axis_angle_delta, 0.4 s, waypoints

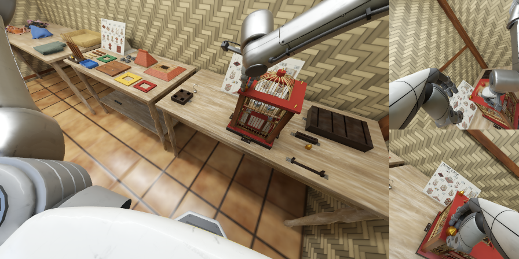R 664 -25 282, 0 -1 -100, 94 -35 0, 24, tips 15 31 134, 26 71 135, 7 71 135, -11 47 60. L 634 151 581, 22 -26 -94, -60 72 -34, 42, tips 14 -22 134, 25 -80 135, 7 -80 135, -11 -80 131. Base. Camera 129 27 585, 61 20 -77, 31 -95 0

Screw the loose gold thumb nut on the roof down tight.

right position: 0.0 -0.3 0.3; rotation: 0.01 0.00 1.00 43.1; gripper: 3.0; thumb: -0.1 -0.3 0.0; index: -0.1 0.3 0.0; middle: 0.0 0.4 0.0; ring: 0.0 -0.3 1.0
left position: 0.0 -0.2 0.0; rotation: 1.00 0.06 0.07 0.1; gripper: 4.2; thumb: 0.0 0.0 0.0; ring: 0.0 -0.1 0.0
